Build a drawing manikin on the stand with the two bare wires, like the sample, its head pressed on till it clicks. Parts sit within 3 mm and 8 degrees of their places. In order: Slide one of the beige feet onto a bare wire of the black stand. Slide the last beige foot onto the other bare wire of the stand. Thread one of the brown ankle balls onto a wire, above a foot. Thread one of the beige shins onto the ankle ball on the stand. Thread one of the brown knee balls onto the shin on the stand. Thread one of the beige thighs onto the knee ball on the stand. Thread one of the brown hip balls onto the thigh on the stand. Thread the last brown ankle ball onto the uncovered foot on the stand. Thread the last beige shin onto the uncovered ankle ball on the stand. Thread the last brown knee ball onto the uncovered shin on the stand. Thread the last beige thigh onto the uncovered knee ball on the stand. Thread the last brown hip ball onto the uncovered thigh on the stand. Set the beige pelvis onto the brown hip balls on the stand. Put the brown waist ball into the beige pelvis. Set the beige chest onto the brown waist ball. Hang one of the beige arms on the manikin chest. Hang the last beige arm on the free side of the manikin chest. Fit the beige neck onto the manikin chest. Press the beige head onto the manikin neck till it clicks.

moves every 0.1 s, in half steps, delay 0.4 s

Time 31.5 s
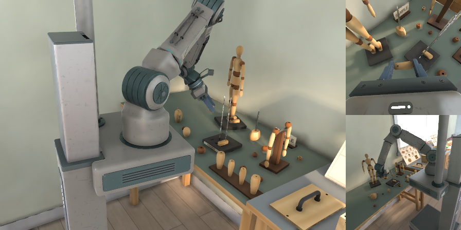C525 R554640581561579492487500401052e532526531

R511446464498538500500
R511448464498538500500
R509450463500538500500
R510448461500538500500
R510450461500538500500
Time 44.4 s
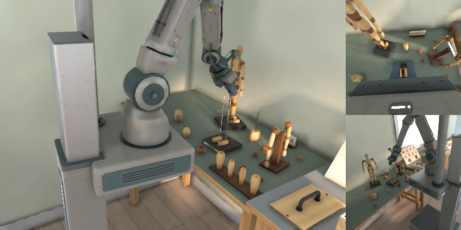C525 R568612556550579536558501419016e521493489

R500504500498500498500
R500508498497500495500
R500510498
R500512500498500498500
R500512500
R500512500
R500512500
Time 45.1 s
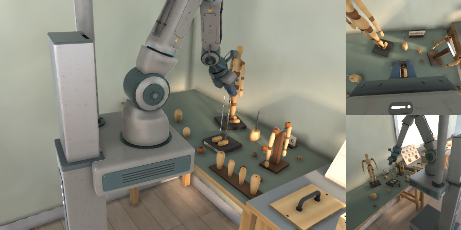C525 R569613555552578535558499419016e521493489

R500510500
R500508500
R500506500
hold
hold
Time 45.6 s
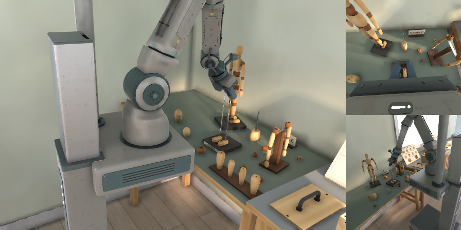C525 R569616556552578535558498419016e525495491

hold
R500526500
R500556498
R502582498
R502592500
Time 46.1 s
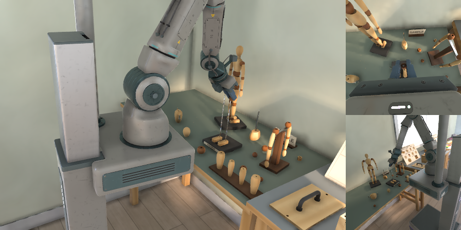C525 R569618556552578535558498419016e526496492

R500598500e586584540
R500600500e580590536
R500598498e571594535
R500594498498500500500e561594533
R500586498
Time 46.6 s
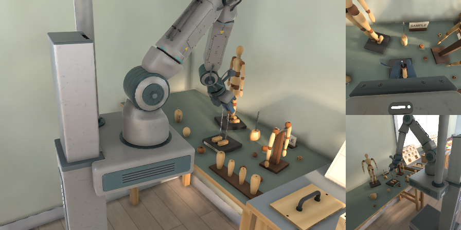C525 R569635556552578535558498419016e540507498

R500576498
R500554498
R500534498
R500514498
R500504498
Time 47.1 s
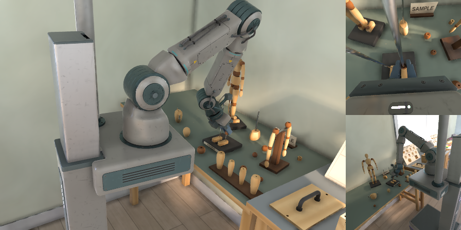C525 R569660556552578535558498419016e558531506

hold
hold
R500500500500500500500
hold
hold
hold
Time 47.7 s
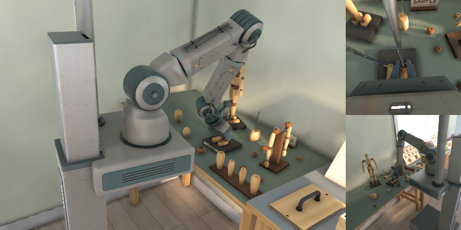C525 R569666556552578535558497419016e561539509

hold
hold
hold
hold
R500500500500500500510
R500500500500500500507
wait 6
R484480489
R470458476500502502523
R462440468497506505500
R462436466494512511500
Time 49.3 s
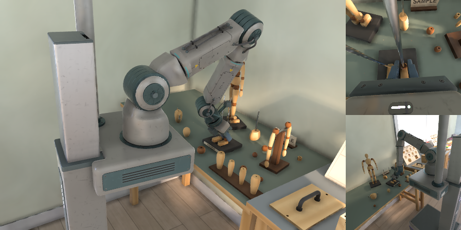C525 R569666556552578535558497419023e561539509

R478454455494522511500
R499476443496532507500e486468479
R513492435499538504500e502488478
R514498431500538500500e508496481
R512498429500538498500
